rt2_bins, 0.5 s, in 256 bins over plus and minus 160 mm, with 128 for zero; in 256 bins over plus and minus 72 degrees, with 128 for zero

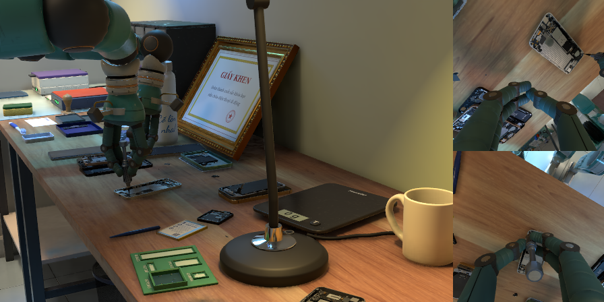R 513 -124 66, 0 -1 -100, -49 87 -1, 4, tips 0 -11 145, 12 10 146, -12 11 145. L 581 20 57, -28 -12 -95, -70 -65 29, 0, tips 0 4 144, 12 -4 146, -12 -5 146. Base. Camera 172 -1256 391, 43 87 -25, 90 -45 -2

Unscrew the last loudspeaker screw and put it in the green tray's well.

0 128 128 125 128 128 128 255 128 128 128 128 128 128 128 128 128 128 128 128 128 128 128 255 128 128 128 128 128 128 128 128 128 128 128 128
